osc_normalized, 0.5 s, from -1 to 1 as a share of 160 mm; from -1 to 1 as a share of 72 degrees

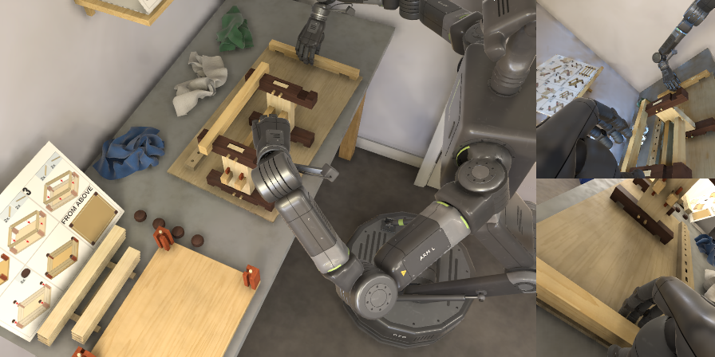R 505 -452 35, 0 0 -100, 25 97 0, 33, tips 15 22 125, 21 71 126, 4 71 125, -13 71 121, -28 73 109. L 469 230 393, 23 -38 -90, -18 89 -42, 41, tips 15 -19 125, 21 -74 126, 5 -75 126, -13 -75 121, -27 -77 110. Base. Camera 295 849 1223, 17 -53 -83, -97 -25 -3

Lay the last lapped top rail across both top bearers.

[-0.002, 0.002, -0.003, 0.000, 0.000, 0.000, 0.55, 0.001, 0.052, 0.000, 0.000, -0.040, 0.000, 0.000, -0.029, 0.000, 0.000, -0.030, 0.000, -0.001, -0.027, 0.000, 0.000, 0.000, 0.000, 0.000, 0.000, 0.000, 0.16, 0.000, 0.000, 0.000, 0.000, 0.000, 0.000, 0.000, 0.000, 0.000, 0.000, 0.000, 0.000, 0.000, 0.000, 0.000, 0.000, 0.000, 0.000]
